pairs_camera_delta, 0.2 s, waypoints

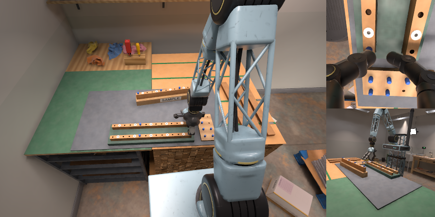R 158 119 960, 0 61 79, -4 -79 61, 16, tips 0 -20 174, 30 122 159, 0 20 177, -30 124 157. Camera 939, 0 -60 -80

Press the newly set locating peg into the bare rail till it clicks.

position x=+0 y=+4 z=+9 rotation rx=+1.0 ry=+0.0 rz=+0.0 grip=+6 thumb thumb_x=+0 thumb_y=-6 thumb_z=+4 index index_x=+0 index_y=+2 index_z=-2 middle middle_x=+0 middle_y=+0 middle_z=+0 ring ring_x=+0 ring_y=+0 ring_z=+0
